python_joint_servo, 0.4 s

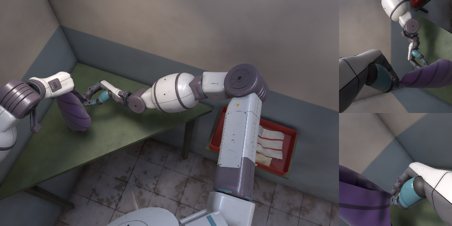R joints 127 39 -130 103 127 19 52, 789 22 180, 3 95 -31, 99 -6 -9, 4, tips 22 43 154, 30 68 155, 6 67 155. L joints 110 42 -59 114 69 -78 -28, 742 80 420, 63 23 -74, -18 97 14, 0, tips 19 -53 153, 25 -67 155, 5 -60 154. Torso joints 452. Base. Camera 111 -87 1286, 40 -16 -90, -38 -92 0
right.servo_j([2.210, 0.682, -2.262, 1.800, 2.215, 0.330, 0.916])
right.gripper.move(0.004)
right.move_thumb(0.022, 0.043, 0.154)
right.move_index(0.030, 0.068, 0.155)
right.move_middle(0.006, 0.067, 0.155)
left.servo_j([1.920, 0.732, -1.030, 1.990, 1.199, -1.358, -0.483])
left.gripper.move(0.000)
left.move_thumb(0.019, -0.053, 0.153)
left.move_index(0.025, -0.067, 0.155)
left.move_middle(0.005, -0.060, 0.154)
torso.move(0.452)
base.move(0.000, 0.000, 0.000)

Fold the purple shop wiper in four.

right.gripper.move(0.001)
right.move_thumb(0.022, 0.049, 0.153)
right.move_index(0.030, 0.063, 0.154)
right.move_middle(0.006, 0.062, 0.154)
left.servo_j([1.920, 0.732, -1.030, 1.990, 1.200, -1.358, -0.484])
left.move_thumb(0.024, -0.080, 0.141)
left.move_index(0.028, -0.045, 0.146)
left.move_middle(0.007, -0.051, 0.149)
